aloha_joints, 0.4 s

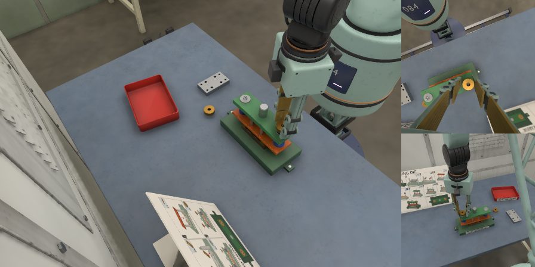R joints -11 28 141 0 12 41, 500 95 161, -1 0 -100, 50 87 0, 46. Torso joints 220. Base. Camera 929 376 790, -31 -50 -81, -81 59 -6
[-0.199, 0.486, 2.454, 0.003, 0.208, 0.715, 0.26, 0.220, 0.000, 0.000, 0.000]

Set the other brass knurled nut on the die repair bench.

[-0.196, 0.487, 2.456, 0.024, 0.203, 1.372, 0.26, 0.220, 0.000, 0.000, 0.000]
